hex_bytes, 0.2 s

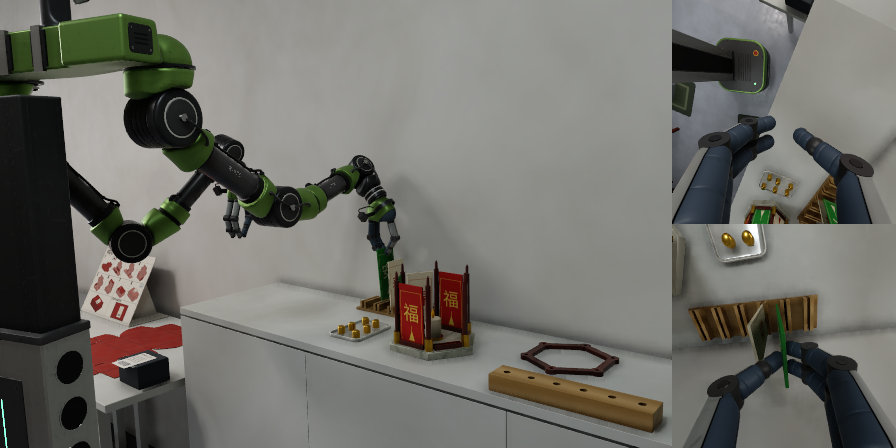R 129 329 1779, 8 99 8, -72 0 69, 0, tips 0 -8 144, 12 8 146, -12 8 147. L -278 260 1754, -6 100 -8, 42 9 90, 19, tips 0 19 145, 12 -18 147, -12 -18 146. Base. Camera 509, 0 14 99, 100 3 0

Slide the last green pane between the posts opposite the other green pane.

800800800800800800FFF800800800800800800800800800800800800800800800D86800800800800800800800800800800800800
